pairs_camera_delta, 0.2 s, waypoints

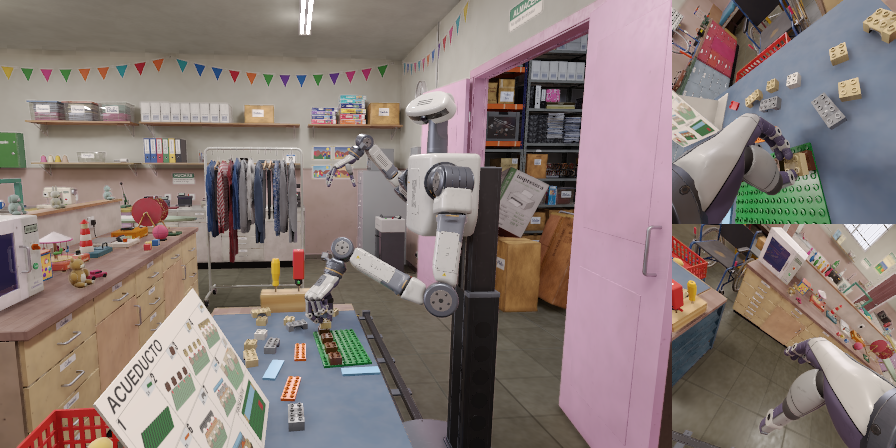R 26 -182 1879, -1 99 13, -100 0 -7, 96, tips 15 -12 123, 21 106 124, 4 106 125, -13 107 122, -28 104 102. L -44 291 1243, 16 98 10, 87 -19 45, 14, tips 12 -21 125, 21 -46 117, 6 -54 119, -10 -41 61, -22 -40 56. Base. Camera 522, 0 -99 -13

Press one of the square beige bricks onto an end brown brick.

R: position x=-2 y=+2 z=+0 rotation rx=+0.2 ry=+0.0 rz=-0.3 | L: position x=+2 y=+22 z=-3 rotation rx=-0.3 ry=-0.2 rz=+1.3 grip=-14 thumb thumb_x=+3 thumb_y=-14 thumb_z=-2 index index_x=+2 index_y=-16 index_z=+7 middle middle_x=+1 middle_y=-10 middle_z=+6 ring ring_x=+0 ring_y=+1 ring_z=+2 little little_x=+0 little_y=+0 little_z=+0 | base forward=+0 left=+0 turn_left=+0.0
